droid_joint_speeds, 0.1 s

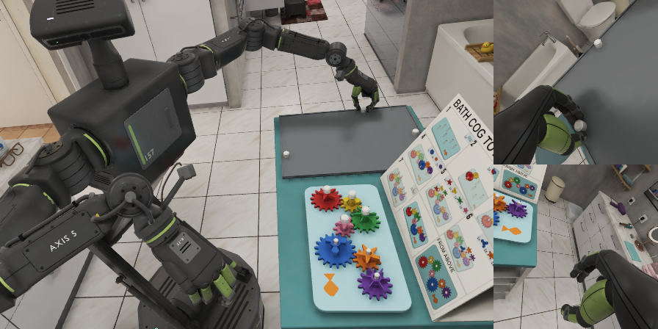R joints 99 72 -83 133 68 -85 68, 411 -266 182, -1 0 -100, 99 -13 -1, 45, tips 15 17 124, 24 76 125, 7 77 125, -10 40 66, -22 39 59. L joints 93 84 -110 72 94 -37 2, 465 628 26, -1 0 -100, -97 -24 1, 17, tips 15 -31 124, 24 -63 125, 6 -63 125, -10 -40 66, -22 -39 60. Torso joints 401. Base. Camera 685 -500 738, -43 64 -64, 88 46 -12

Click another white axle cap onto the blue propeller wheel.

[0.00, 0.00, 0.00, 0.00, 0.00, 0.00, 0.00, 0.53, 0.000, 0.000, 0.000, 0.000, 0.000, 0.000, 0.000, 0.000, 0.000, 0.000, 0.000, 0.000, 0.000, 0.000, 0.000, -0.01, 0.00, -0.01, 0.04, -0.04, 0.02, 0.06, 0.89, -0.010, 0.012, 0.011, 0.001, 0.014, 0.002, 0.000, 0.018, 0.012, 0.000, 0.000, 0.000, 0.000, 0.000, 0.000, 0.000, 0.000, 0.000, 0.00]
